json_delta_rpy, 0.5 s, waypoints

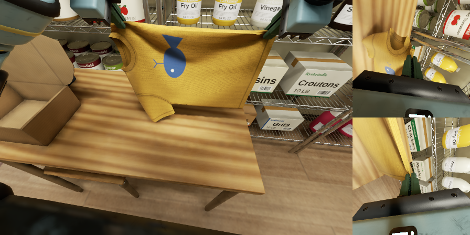R 598 -160 1135, 68 1 -73, 73 1 68, 3. L 592 209 1144, 68 1 -74, 74 1 68, 3. Base. Head 8 50. Camera 208 11 1251, 64 9 -77, 14 -99 0

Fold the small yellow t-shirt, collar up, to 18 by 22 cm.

{"right": {"position": {"x": -16.9, "y": -0.4, "z": -6.7}, "rotation": {"roll": -0.3, "pitch": 2.0, "yaw": 0.0}, "grip": 0.01}, "left": {"position": {"x": -16.4, "y": -0.6, "z": -6.1}, "rotation": {"roll": 0.2, "pitch": 2.0, "yaw": 0.0}, "grip": 0.01}, "base": {"forward": 0.1, "left": 0.1, "turn_left": 0.0}}
